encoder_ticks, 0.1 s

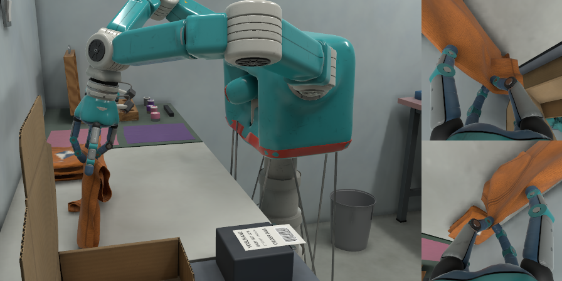R joints 124 19 -115 75 122 -58 66, 526 11 180, 24 0 -97, 97 1 24, 0, tips 0 -4 124, 75 0 122, 0 8 123, -75 0 122. L joints 100 70 -93 97 -84 70 -133, 544 307 188, 25 1 -97, -97 0 -25, 0, tips 0 5 123, 76 0 122, 0 -8 123, -76 0 122. Torso joints 387. Base. Camera 522 1218 484, -23 -93 -28, -97 24 0
3462,2267,740,2897,3436,1392,2797,0,0,-4,124,75,0,122,0,8,123,-75,0,122,3181,2839,993,3149,1088,2846,540,0,0,5,123,76,0,122,0,-8,123,-76,0,122,387,0,0,2048

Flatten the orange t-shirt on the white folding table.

3466,2270,744,2895,3439,1385,2793,0,0,25,99,75,0,122,0,-28,89,-75,0,122,3205,2840,978,3141,1106,2850,531,0,0,-21,100,76,0,121,0,29,88,-76,0,122,387,0,0,2048
